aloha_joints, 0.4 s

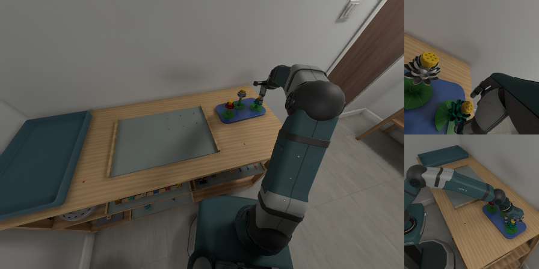R joints 10 33 81 29 0, 720 -101 102, 0 0 -100, 99 -17 0, 39, tips 15 9 124, 15 84 125, 6 43 74. Torso joints 492. Camera 14 181 615, 60 6 -80, 10 -99 0
[0.175, 0.569, 1.422, 0.503, -0.004, 0.41, 0.015, 0.009, 0.124, 0.015, 0.084, 0.125, 0.006, 0.043, 0.074, 0.492]

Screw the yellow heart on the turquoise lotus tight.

[0.175, 0.540, 1.378, 0.576, -0.004, 0.41, 0.015, 0.010, 0.124, 0.015, 0.084, 0.125, 0.006, 0.044, 0.075, 0.492]
